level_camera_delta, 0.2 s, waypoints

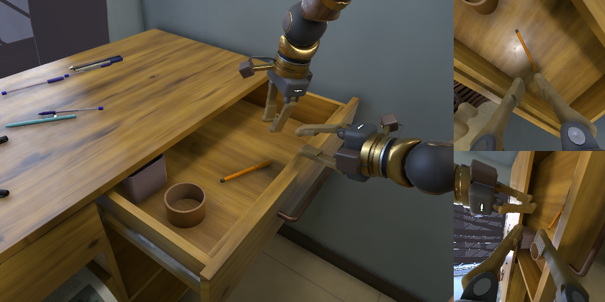R 158 346 468, -64 33 69, 23 95 -23, 22. L 110 370 569, -13 99 7, -33 -10 94, 19. Camera 522, 2 62 78, 100 -3 0

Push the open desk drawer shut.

R500500500500500500500 L501500501500500500500
